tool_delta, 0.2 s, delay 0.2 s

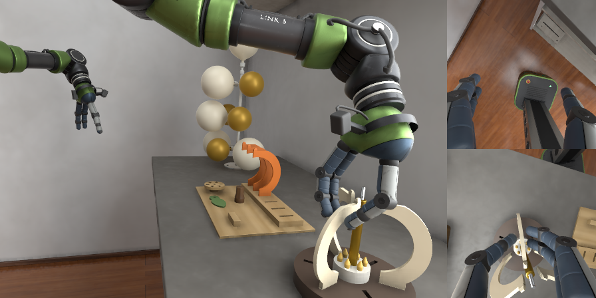R 175 158 393, -27 96 -2, -52 -13 85, 15, tips 0 -16 146, 12 16 147, -12 15 147. L -469 152 1063, 9 99 6, 73 -2 -68, 126, tips 0 75 145, 12 -74 147, -12 -74 147. Camera 1098, 1 19 98, 100 -5 0

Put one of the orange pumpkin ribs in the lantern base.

R498530459506488503502t500498500i500500500m500501500 L500500500500500500500
